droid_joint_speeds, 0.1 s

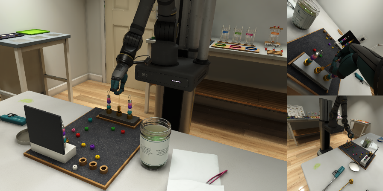R joints -13 15 -18 139 -27 -19 23, 455 -8 857, 12 0 -99, 99 3 12, 0, tips 14 32 90, 16 44 92, 5 37 59. Torso joints 527. Base. Camera 1120 427 1201, -82 -41 -40, -46 89 4

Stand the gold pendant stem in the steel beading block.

[0.00, 0.03, 0.00, -0.01, 0.01, -0.02, 0.00, 1.00, 0.000, 0.000, 0.000, 0.000, 0.000, 0.000, 0.000, 0.000, 0.000, 0.000, 0.000, 0.000, 0.00]
